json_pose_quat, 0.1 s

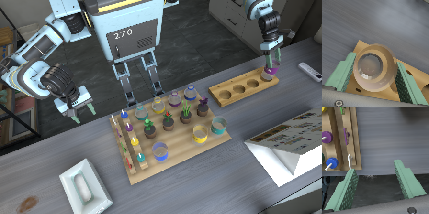R 448 -331 234, 1 1 -100, 19 -98 -1, 56. L 487 600 142, 49 12 -86, 25 -97 1, 58. Base. Camera 960 -186 841, -56 18 -81, 40 91 -7
{"right": {"position": [0.448, -0.331, 0.234], "rotation": [0.005, -0.996, -0.093, -0.004], "gripper": 0.056}, "left": {"position": [0.487, 0.600, 0.142], "rotation": [0.030, -0.957, -0.120, -0.262], "gripper": 0.058}, "base": [0.000, 0.000, 0.000]}

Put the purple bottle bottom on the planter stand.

{"left": {"position": [0.485, 0.600, 0.128], "rotation": [0.029, -0.957, -0.120, -0.262], "gripper": 0.055}}
